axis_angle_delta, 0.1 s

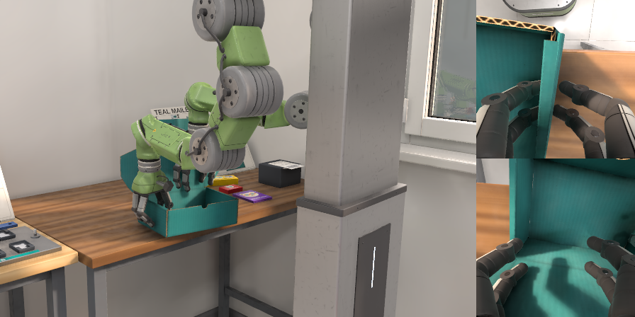R 448 -56 908, 8 0 -100, -4 100 0, 79, tips 18 -48 147, 18 47 147, -18 47 147, -18 -46 147. L 431 121 834, 6 -7 -100, 6 100 -7, 10, tips 18 11 141, 18 -15 142, -18 -18 143, -18 2 145. Base. Camera -720 1044 1324, 66 -72 -21, -74 -67 2

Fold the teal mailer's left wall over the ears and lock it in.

right position: 1.8 -3.1 1.4; rotation: -0.15 -0.03 0.99 12.4; gripper: 8.1; thumb: 0.0 0.0 0.0; index: 0.0 0.1 0.0; middle: 0.0 0.1 0.0; ring: 0.0 -0.4 0.0
left position: 2.9 -0.5 -0.1; rotation: 0.86 -0.18 -0.47 1.1; gripper: 0.7; thumb: 0.0 0.0 0.0; index: 0.0 0.4 -0.2; middle: 0.0 0.9 -0.3; ring: 0.0 -2.0 -1.3
base: 0.0 0.0 0.0
